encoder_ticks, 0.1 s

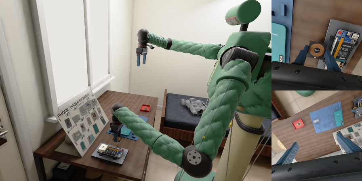R joints 93 22 -82 106 -85 98 -95, 681 81 504, 0 0 -100, 0 100 0, 110. L joints 14 49 -24 103 50 -94 33, 665 458 69, 0 0 -100, -13 99 0, 47. Torso joints 826. Camera 262 1160 720, 36 -86 -36, -91 -41 6
3102,2297,1118,3254,1075,3164,962,110,2210,2610,1778,3221,2621,981,2419,47,826

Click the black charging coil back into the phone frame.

3102,2298,1118,3254,1075,3164,961,110,2188,2642,1802,3197,2644,1008,2382,31,826
